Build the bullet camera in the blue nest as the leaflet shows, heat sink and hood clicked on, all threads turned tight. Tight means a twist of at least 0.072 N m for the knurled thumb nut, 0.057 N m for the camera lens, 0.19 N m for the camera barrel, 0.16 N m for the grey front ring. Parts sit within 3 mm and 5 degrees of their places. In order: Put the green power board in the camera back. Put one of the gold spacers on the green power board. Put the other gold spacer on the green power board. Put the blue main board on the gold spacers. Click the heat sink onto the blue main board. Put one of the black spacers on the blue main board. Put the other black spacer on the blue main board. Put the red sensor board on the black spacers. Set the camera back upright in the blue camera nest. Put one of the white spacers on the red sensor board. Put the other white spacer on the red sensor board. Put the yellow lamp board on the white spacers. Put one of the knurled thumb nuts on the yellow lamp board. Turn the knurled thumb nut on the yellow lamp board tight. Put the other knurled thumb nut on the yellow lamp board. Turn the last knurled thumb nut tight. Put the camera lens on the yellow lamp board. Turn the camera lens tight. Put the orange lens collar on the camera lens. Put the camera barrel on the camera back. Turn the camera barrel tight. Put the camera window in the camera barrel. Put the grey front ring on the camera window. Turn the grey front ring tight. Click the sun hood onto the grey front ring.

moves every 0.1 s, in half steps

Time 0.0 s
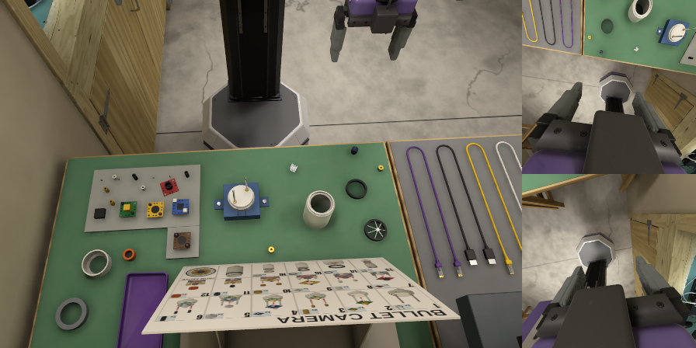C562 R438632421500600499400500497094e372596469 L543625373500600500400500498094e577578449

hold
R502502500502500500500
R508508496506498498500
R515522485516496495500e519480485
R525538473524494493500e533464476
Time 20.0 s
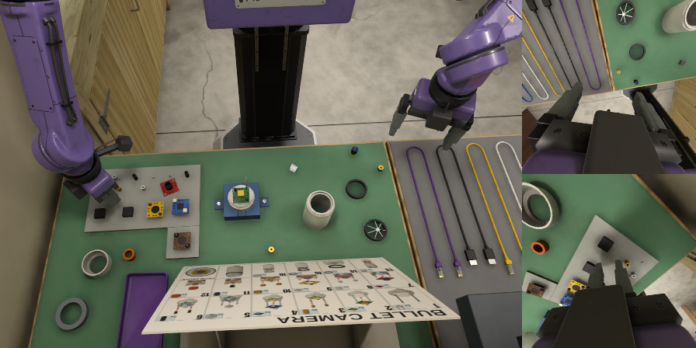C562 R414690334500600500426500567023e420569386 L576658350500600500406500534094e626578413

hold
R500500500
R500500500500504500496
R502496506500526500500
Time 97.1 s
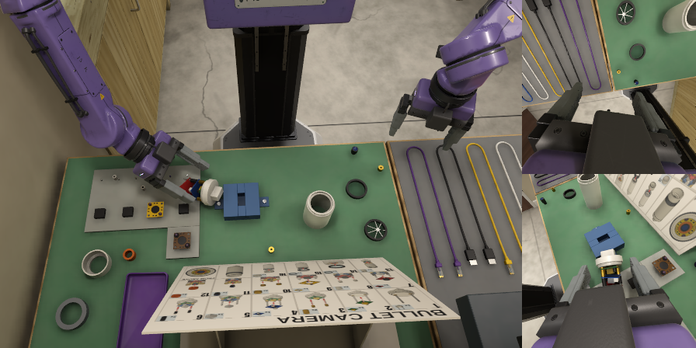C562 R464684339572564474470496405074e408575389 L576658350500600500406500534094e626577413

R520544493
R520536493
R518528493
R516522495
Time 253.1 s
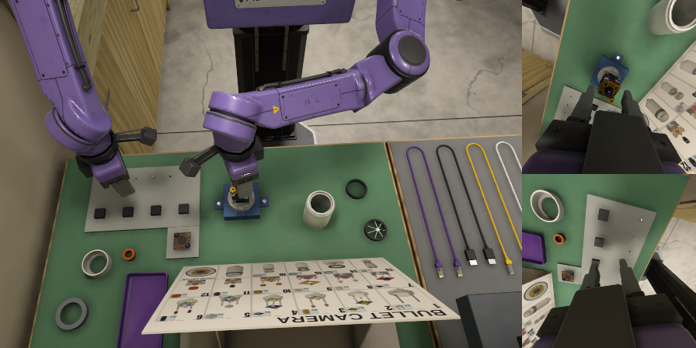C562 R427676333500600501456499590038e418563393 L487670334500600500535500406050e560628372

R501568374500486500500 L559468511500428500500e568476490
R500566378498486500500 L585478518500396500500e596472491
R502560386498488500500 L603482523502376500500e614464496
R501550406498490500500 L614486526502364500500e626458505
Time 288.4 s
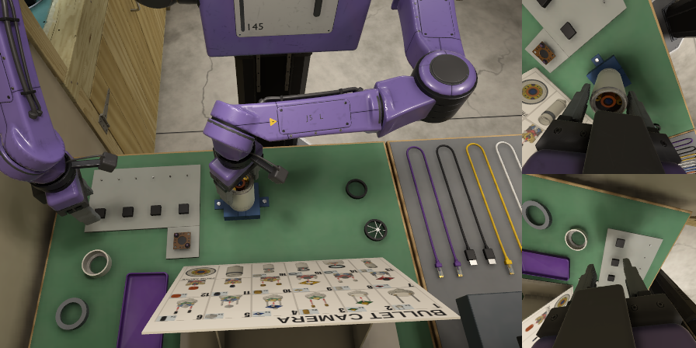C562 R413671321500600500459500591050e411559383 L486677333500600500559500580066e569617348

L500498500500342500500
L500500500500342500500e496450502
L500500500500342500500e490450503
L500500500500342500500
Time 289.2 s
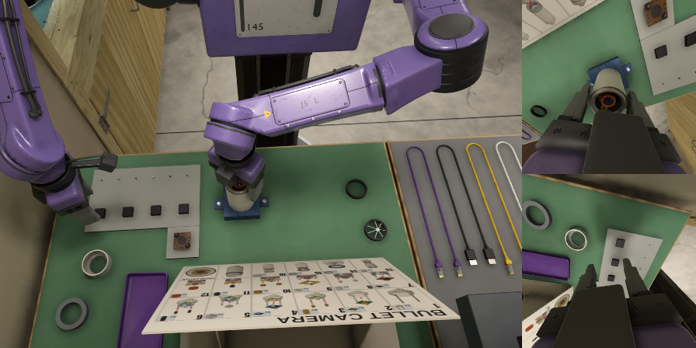C562 R413671321500600500459500591050e411560383 L486677333500600500415500553066e565599350

L500500500500530500500e506514498
L500500500500602500500
L500500500500636500500e516552491
L500500500500646500500
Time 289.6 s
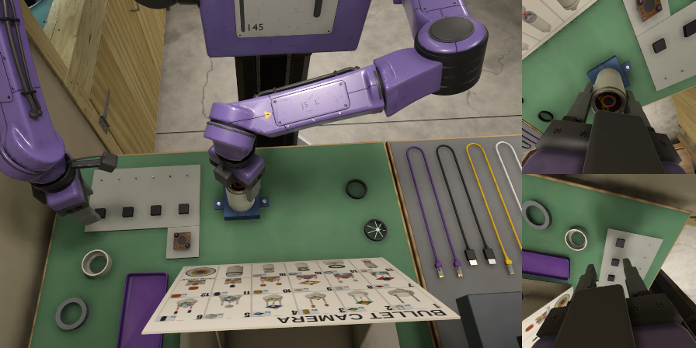C562 R413671321500600500459500591050e411560383 L486677333500600500421500562058e566602349

L500500500500648500500e514560493
L500500500500648500500
L500500500500650500500e508554496
L500500500502650500500
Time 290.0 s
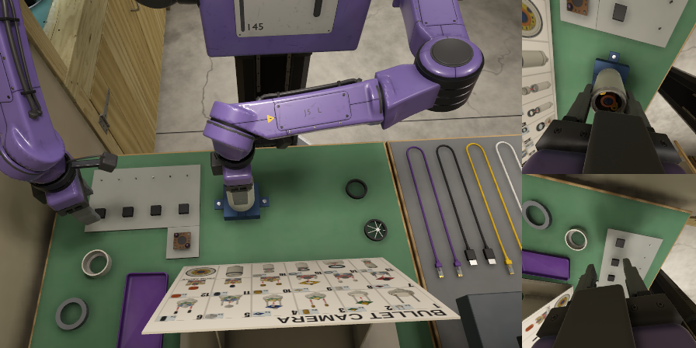C562 R413671321500600500459500591050e411560383 L486677333500600500502500600058e568611348

L500500500502650500500e508552502
L500500500500648502500
L500500500500648502500e504552504
L500500500500648502500
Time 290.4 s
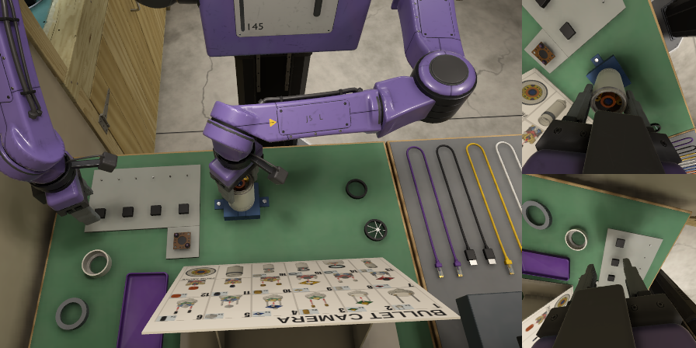C562 R413671321500600500459500591050e411559383 L486677333500600500576500566058e569619349

L500500500500648500500e498548506
L500500500500648500500
L500500500500650500500e496548508
L500500500500650502500
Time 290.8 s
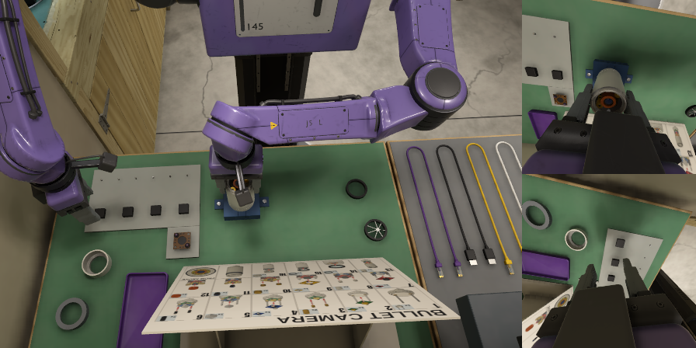C562 R413671321500600500459500591050e411560383 L486677333500600500599500489058e568626349

L500500500500646502500e495548510
L500500500500634502500
L500500502500618500500e493538510
L500500502500606500500
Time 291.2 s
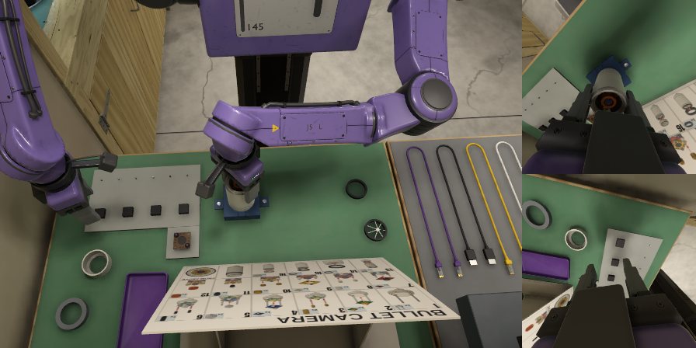C562 R413671321500600500459500591050e411560383 L486677333500600500564500423058e568633351

L500500500500596500500
L500500500500570500500e496522508
hold
hold
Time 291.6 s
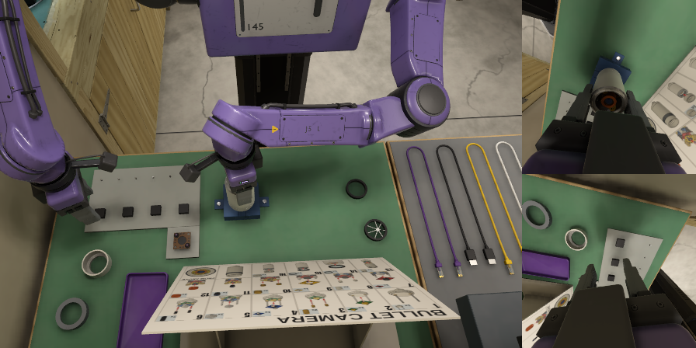C562 R413671321500600500459500591050e411560383 L486677333500600500528500404059e567636352

hold
hold
hold
L500502500500504500510
L500502500500504500507
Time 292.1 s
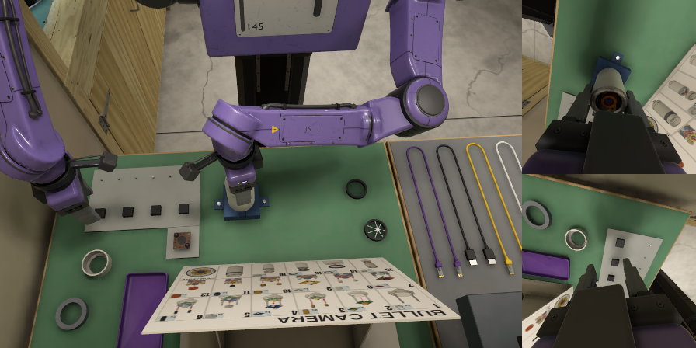C562 R413671321500600500459500591050e411560383 L486677333500600500525500403069e566636352

hold
hold
L500486502
L500462502
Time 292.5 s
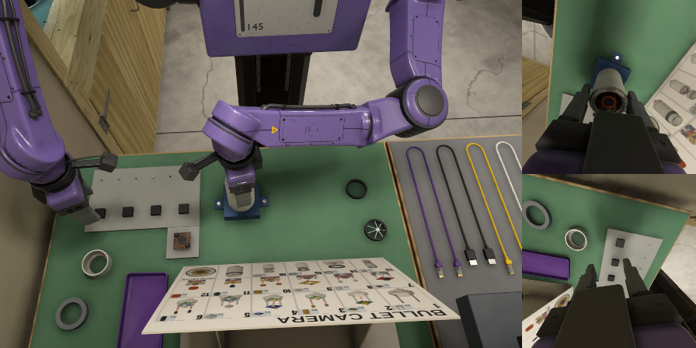C562 R413671321500600500459500591050e411560383 L486677333500600500524500403066e566636352

L504442502
L510434501500498500500
L526444503500494500500e523462489
L550462505500486500500e550476493
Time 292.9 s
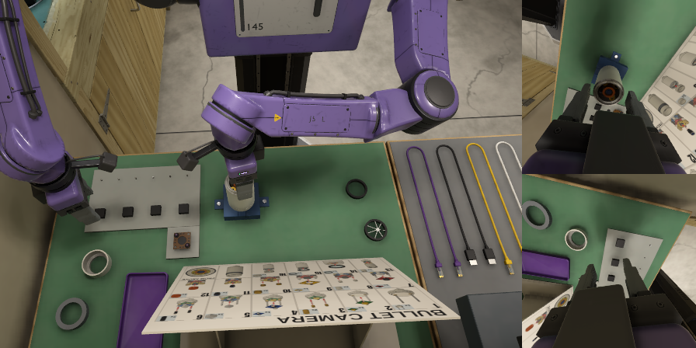C562 R413671321500600500459500591050e411560383 L487668334500600500525500403066e568629350

L579490508500480500500e576494500
L607520510500472500500e607512510
L625544514502468500497e623526524
L635558517502466500500e632534537
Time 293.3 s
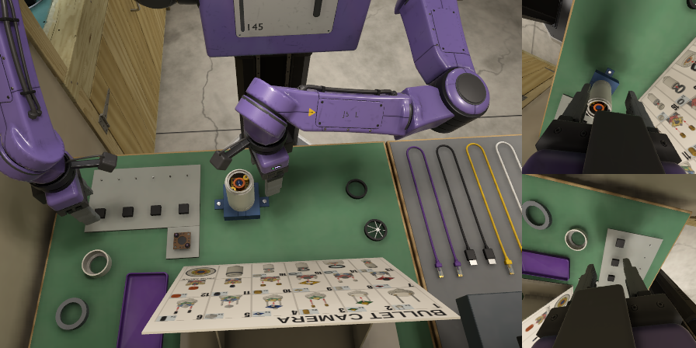C562 R413671321500600500459500591050e410560383 L499667335500600499535499406066e583630351

L637564517502466500500e631540551
L639568517502466498500e631538563
L639570517502466498500e624536574
L639570517500464498500e621530584
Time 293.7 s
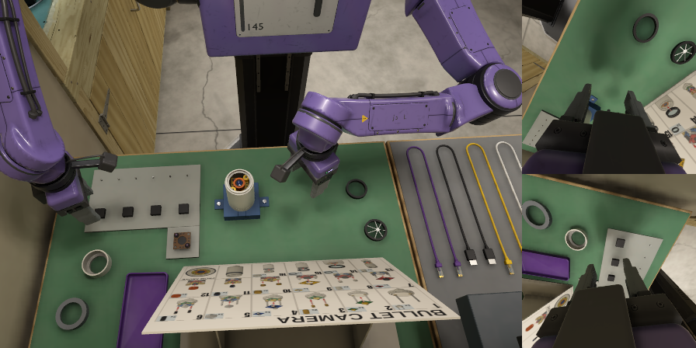C562 R413671321500600500459500591050e410560383 L521677337499600500552500415063e604636360

L635568517500466498500e611524590
L629564515500468498500e601516593
L613554514500472498500e583508586
L589544511500478498500
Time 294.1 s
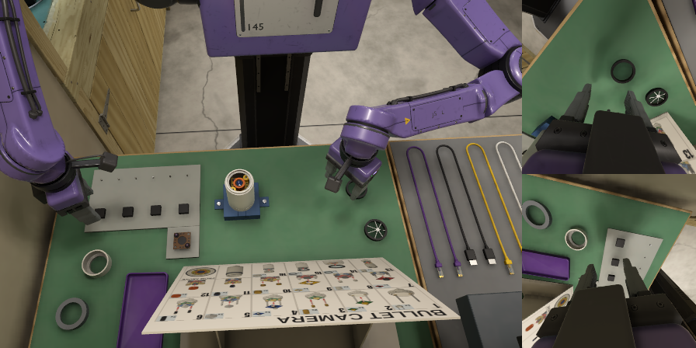C562 R413671321500600500459500591050e410560383 L545689340500600500569500427063e621640375

L560528507500484500500
L532516502
hold
hold
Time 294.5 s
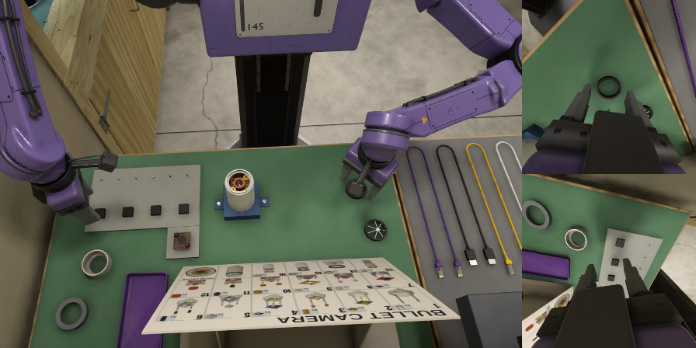C562 R413671321500600500459500591050e411560383 L552693341500600500574500432063e626639381

hold
L500510502
L500520504502500498500
L500524504
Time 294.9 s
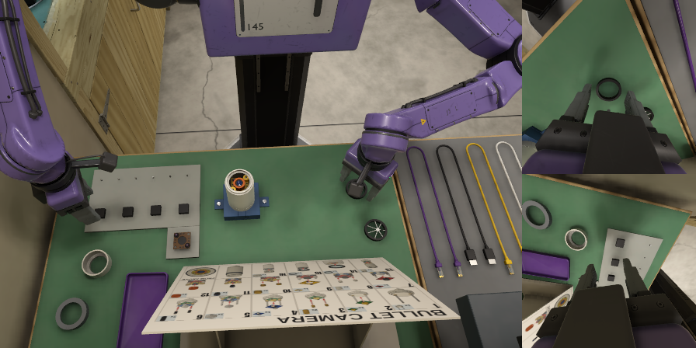C562 R413671321500600500459500591050e411560383 L552695341500600500574500432063e626640382

L500520502
hold
hold
hold
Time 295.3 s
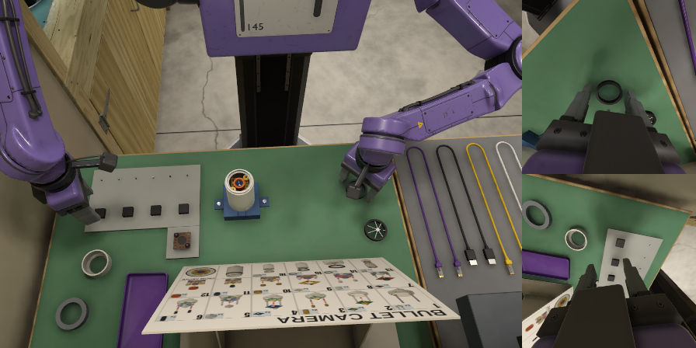C562 R413671321500600500459500591050e411560383 L552697341501600501574500432063e626641381

L500500500500500500482
hold
hold
L500500500
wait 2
L500492500
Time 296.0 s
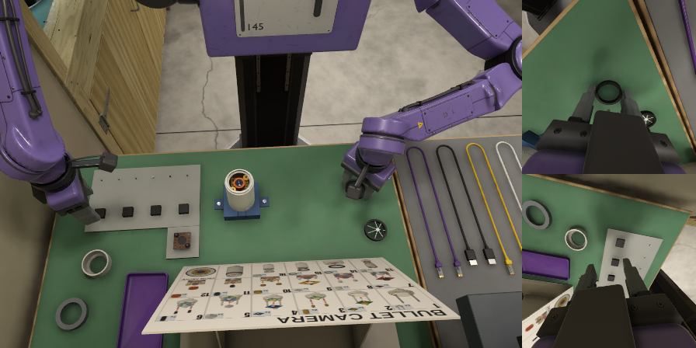C562 R413671321500600500459500591050e411560383 L552697341501600501574500432048e626641381

L498480500
L492464498
L480450499e489488479
L452442495e468490456
